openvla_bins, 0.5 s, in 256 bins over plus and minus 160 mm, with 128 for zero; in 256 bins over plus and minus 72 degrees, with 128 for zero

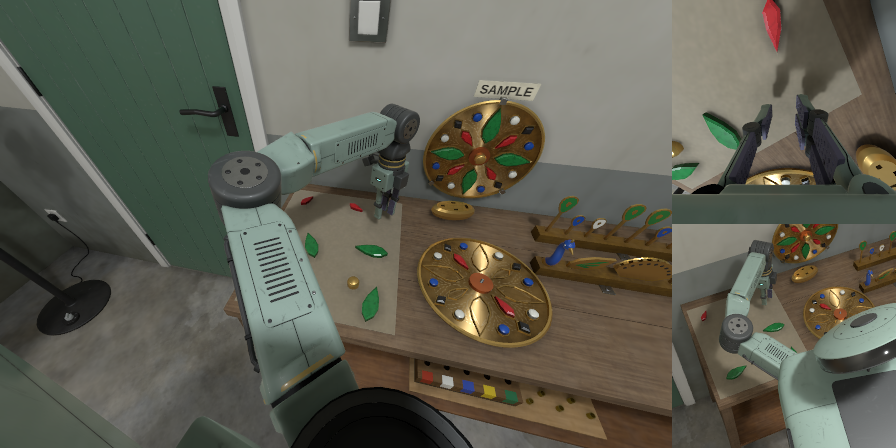R 134 -41 720, 0 72 69, 74 -46 48, 30. Base. Camera 1307, 0 -72 -70

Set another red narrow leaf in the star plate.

78 101 159 128 120 121 64 128 128 128
